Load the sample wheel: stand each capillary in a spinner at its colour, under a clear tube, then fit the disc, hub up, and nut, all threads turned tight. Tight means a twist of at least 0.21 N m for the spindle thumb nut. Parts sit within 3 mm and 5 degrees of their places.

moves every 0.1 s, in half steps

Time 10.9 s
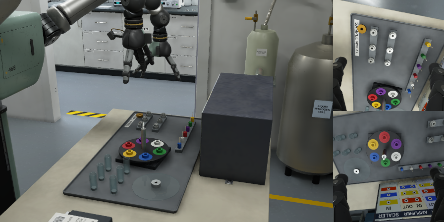C522 R473590549500600500533500595126t500424645i523602630m500574647r477602630e400514521 L494615619500600500598500481126t500576645i523398629m500426647r477397629e442529671

Rt500501500 Lt500499500m500501500
R495502494500496500500t500504500m500496500 L496500495t500496500m500504500
R493506488500492500500t500507500m500493500 L495506491500502500500t500493500m500508500
R490514475500488500500t500510500m500490500 L496514485t500491500m500510500
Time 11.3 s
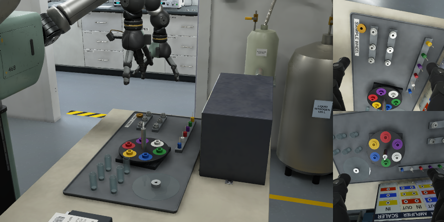C522 R473591548500600500529500596120t500430645i523602629m500568647r477602629e400513519 L493616618499600500598500481120t500570645i523398629m500433647r477397629e443529671

R487524460500484500500t500511500m500490500 L495522481500504500500t500490500m500510500
R485534448502482499500t500509500m500490500 L493526478500504500500t500491500m500510500
R484536444502482499500t500507499m500490499 L493526478500504500500t500492500m500510500
R484534447500482500500t500506499m500489499 L493526478500504500500t500494500m500511500
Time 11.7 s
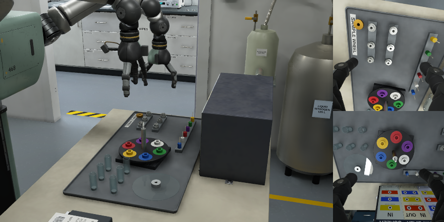C522 R470598536500600500515500599097t500440645i523602629m500555647r477602629e399514508 L493622614499600500597501478097t500560646i523398629m500445647r477397629e445532668

R485536448500482500500t500506500m500489500 L494528479499504498500t500494499m500511500
R486534450500484500500t500507500m500489500 L494526482499504498500t500493499m500511500
R485532451500484500500t500508500m500489500 L494524482500504500500t500492499m500511500
R486532453500482500500t500509500m500489500e494506472 L494524479500504500500t500492500m500512500
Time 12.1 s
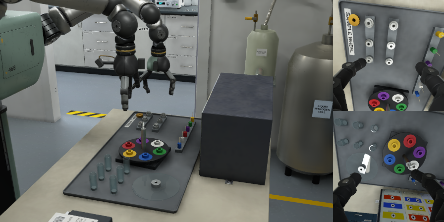C522 R468606526500600500502500600076t500448645i523602629m500542646r477602629e397516499 L492628610499600500597501475076t500552645i523398629m500459647r477397629e447534666

R486532453500482500500t500509500m500489500e495510471 L494524479500504500500t500491500m500512500
R486528455499482498500t500509500m500488500e500520464 L494522482500504500500t500491500m500511500
R487528457500482500500t500509500m500495500e500522464 L495520484500504500500t500491500m500505500
R487530457500482500500t500509500m500495500e502524466 L495520484499504498500t500491500m500504500
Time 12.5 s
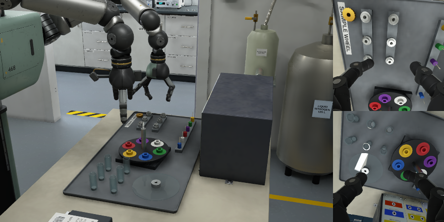C522 R465613516500600500488500599056t500457645i523602629m500531647r477602629e396519491 L492633606499600500596501472056t500543645i523398629m500469647r477397629e450536663

R489530456500482500500t500509500m500497500e500528464 L495522484499504498500t500491500
R486530455500482500500t500510500e501532462 L495522484502504499500t500490500
R486530455500484500500t500501500m500498500e501532462 L495520481502504499500t500496499i500500501m500509498r500501501
R487532454500484500500t500510498i500497503m500483496r500497503e497528467 L494522482500504500500t500499500m500501500
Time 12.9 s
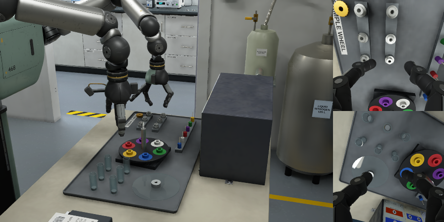C522 R463620506500600500475500597045t500465645i523602629m500528646r477602629e395525482 L491639602500600500595500469042t500534645i523397629m500475646r477397629e452538660

R487532454500482500500t500503499i500501500m500499500r500501500 L494522482500504500500t500498500m500499500
R487532454500482500500m500502501e494526469 L495524484500504500500t500498500m500499500
R488534451500482500500t500502501i500501499m500508502r500501499e495534464 L494524482499504498500t500489498i500503503m500515496r500502502e515528486
R486536450499484498500e494532469 L494522482499504498500t500498500i500500499m500499500r500500499e514530489
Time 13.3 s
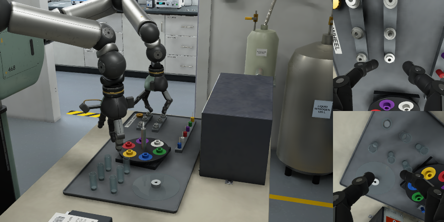C522 R461628496500600500462500592040t500469645i523601630m500527647r477601630e393531474 L490644598500600500594500466032t500530644i523399630m500480645r477398630e454542657

R486536450499484498500t500502500m500502500e493534468 L495524484500504500500t500498500
R487530457500482500500t500501500i500502498r500502498e494532472 L496522485500504500500r500498498
R489526463500482500500 L496520485i500498498r500498498
R492520473500486500500 L494518489500502500500i500498498
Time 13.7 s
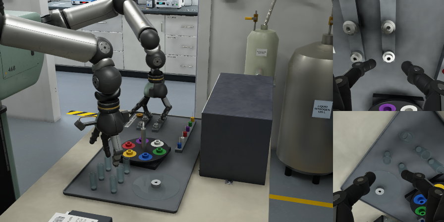C522 R458635486500600500450500587040t500470645i523601631m500528647r477601631e390536468 L490650594500600500593500464040t500530645i523401633m500472646r477401632e456546654

R492514483500488500500e501516492 L495514494500504500500r500496496
R495506494500492500500e502514493 L498508497r500496496
Li500498498
hold
R497498500
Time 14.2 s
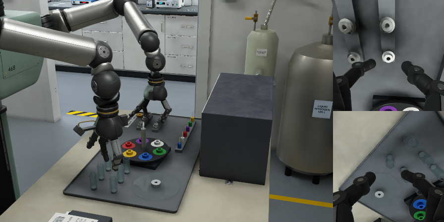C522 R458637485500600500446500584040t500470645i523601631m500528647r477601631e390538466 L490651594500600500593500462040t500530645i523404635m500472646r477401632e456547652

hold
R498498501
L498498501
R498498504 L499498506
hold
R497496502
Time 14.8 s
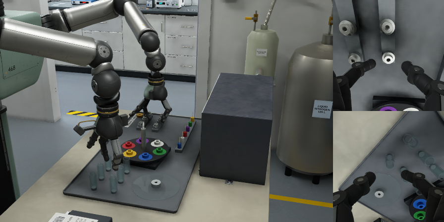C522 R458637485500600500446500584040t500470645i523601631m500528647r477601631e390538466 L490651594500600500593500462040t500530645i523404635m500472646r477401632e456547653

hold
hold
L497512500t500499500i500493494m500502500r500496497
L497526500t500495500m500505500
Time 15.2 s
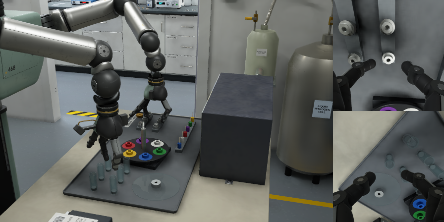C522 R458636485500600500446500584040t500470645i523601631m500528647r477601631e390538466 L490652594500600500593500462040t500530645i523403634m500472646r477401632e456548653

L499532498t500492500m500508500
L499528498t500489500m500510500
L497520500t500499500i500498498m500503499
L498510501t500495499i500501500m500509498r500502502
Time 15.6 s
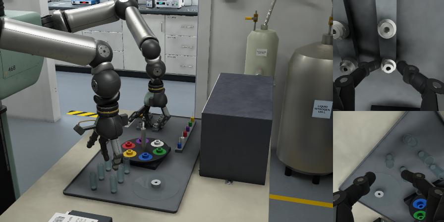C522 R458637485500600500446500584040t500470645i523601631m500528647r477601631e390538466 L490659594500600500593500462023t500522645i523399631m500481646r477398629e458551651

L498504501t500499500i500498498m500502500r500500499
Lt500496501m500498501
L498498501t500499500i500496496m500502500
L498496501t500494498i500499499m500511496r500501500
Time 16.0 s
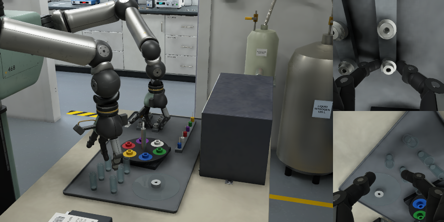C522 R458636485500600500446500584040t500470645i523601631m500528647r477601631e390538466 L490659594500600500593500462022t500520645i523400632m500481646r477401632e458552652

L497490500t500490496i500503502m500518493r500502502
L497482500t500489496i500505504m500518493r500504503
L498472501t500488496i500506504m500518493r500505503
L499462498499498498500i500504503m500518493r500505504
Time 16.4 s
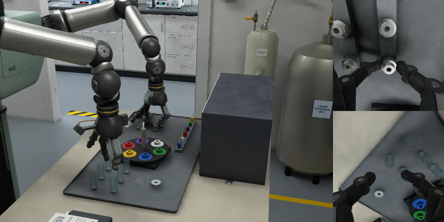C522 R458637485500600500446500584040t500470645i523601631m500528647r477601631e390538466 L490656594500600500593500462018t500520644i523408638m500484646r477407637e457550652

L499442486500490500500r500507504
L500424467500482500500r500507504
L502420443500474500500
L503426422500466500500i500501500r500506503
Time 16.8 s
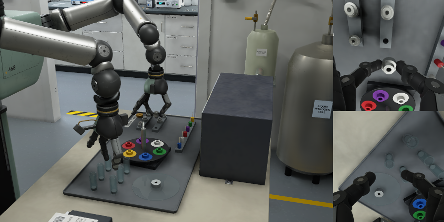C522 R458636485500600500446500584040t500470645i523601631m500528647r477601631e390538466 L490641587500600500597500475018t500519644i523410640m500484646r477414641e456544648

L503438409500464500500r500506503e499478410
L504448404500464500500e492474398
L506458400502464499500r500505502e486480390
L505468395500464497500e484496384
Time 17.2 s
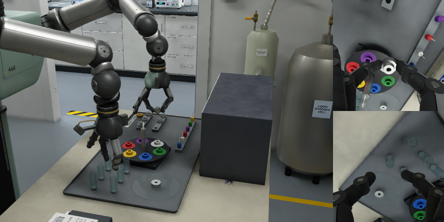C522 R458637485500600500446500584040t500470645i523601631m500528647r477601631e390538466 L492629566500600500600500502018t500519644i523416643m500484646r477420644e454538628

L502484392499464498500e477508379
L503498396500464500500e470520376
L506522407499466498500e474542384
L504546421499466498500
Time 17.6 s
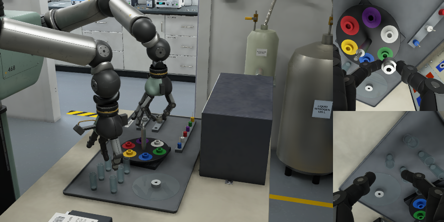C522 R458636485500600500446500584040t500470645i523601631m500528647r477601631e390538466 L493630542500600500596500530018t500519644i523416643m500484646r477422645e448542602

L501566456499464498500
L501572484499466498500
L500556503499472498500
L499536506499478498500
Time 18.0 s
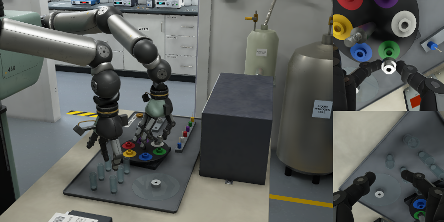C522 R458637485500600500446500584040t500470645i523601631m500528647r477601631e390538466 L493644535500600500585500553018t500519644i523416643m500484646r477422645e448555593

L498516504499486498500
hold
hold
hold
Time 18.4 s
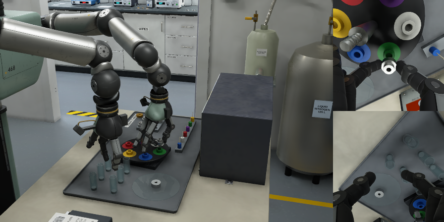C522 R458637485500600500446500584040t500470645i523601631m500528647r477601631e390538466 L493646535500600500582500558018t500519644i523416643m500484646r477422645e448556594

hold
hold
L498498507
L496498508
hold
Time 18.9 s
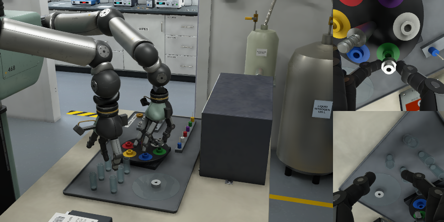C522 R458637485500600500446500584040t500470645i523601631m500528647r477601631e390538466 L493646536500600500582500558018t500519644i523416643m500484646r477422645e448556594

hold
hold
L496500505500500503500
L495504506499500506500
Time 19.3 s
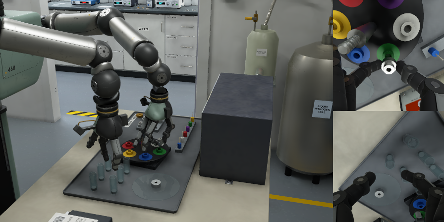C522 R458637485500600500446500584040t500470645i523601631m500528647r477601631e390538466 L493646536499600500582501558018t500519644i523416643m500484646r477422645e448556594

L496508505498500504500
L496512505
L496514505
L498514504
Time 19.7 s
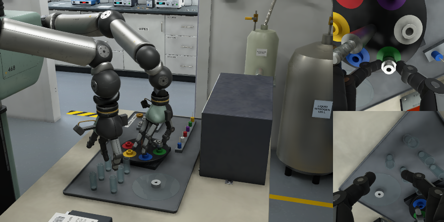C522 R458637485500600500446500584040t500470645i523601631m500528647r477601631e390538466 L493649536497600499582503558018t500519644i523416643m500484646r477422645e449558595

L498512504
L498512504
hold
hold
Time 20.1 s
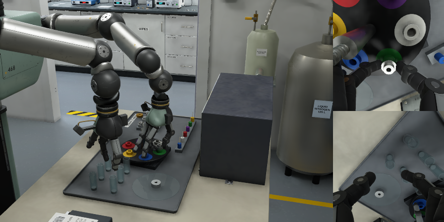C522 R458637485500600500446500584040t500470645i523601631m500528647r477601631e390538466 L493652536497600499582503558018t500519644i523416643m500484646r477422645e449560594

hold
L496500505500502500500t500491497i500496497m500514495
L496500505500504500500t500497499i500499499m500505499
Lt500501500i500499500m500499500
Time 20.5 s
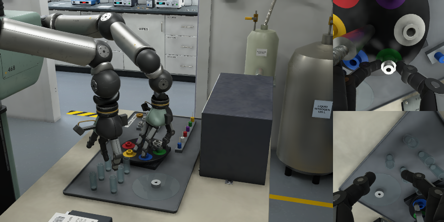C522 R458637485500600500446500584040t500470645i523601631m500528647r477601631e390538466 L493652536497600499583503556019t500520645i523418644m500483646r477422645e449560594

hold
Lt500501500
L498496504t500501500m500500499
L498492504t500504500i500496498m500497500r500495498
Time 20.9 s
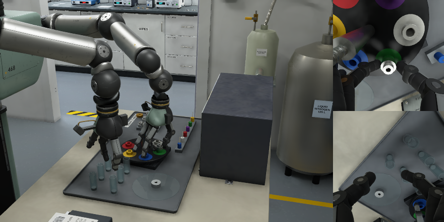C522 R458637485500600500446500584040t500470645i523601631m500528647r477601631e390538466 L493652536497600499583503556023t500521645i523416643m500481646r477422645e449560594

L495484504500502500500t500508500i500491495m500492500r500489494
L495464504500508500500t500508500i500491494m500490500r500484491
L498444504499512498500i500488491m500493500r500484490
L496420505499518498500i500489491r500487491
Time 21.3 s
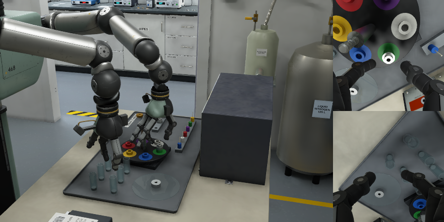C522 R458637485500600500446500584040t500470645i523601631m500528647r477601631e390538466 L493642536498600499586502550039t500529645i523404635m500472646r477405635e448555595

L494410512500522500500i500492493r500491493
L489416531500524500500i500496497
L482434552500526500500i500494494r500497497
L476458580498526501500i500496496e518448589
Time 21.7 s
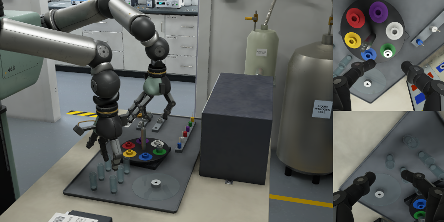C522 R458637485500600501446499584040t500470645i523601631m500528647r477601631e390538466 L490626544499600499594501533040t500530645i523400631m500472646r477399630e449542603

L471484596498524501500i500497497r500499499e520460608
L467506601500524500500
L466520597500524500500
L467530594500526500500
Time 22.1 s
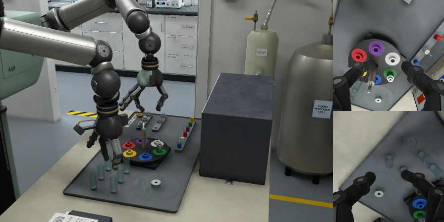C522 R458636485500600500446500584040t500470645i523601631m500528647r477601631e390538466 L484628565499600499599501515040t500530645i523398629m500472646r477398629e453535629

L468538590500526500500
L468544590501524502500
L470546589500524500500
L472552585500524500500
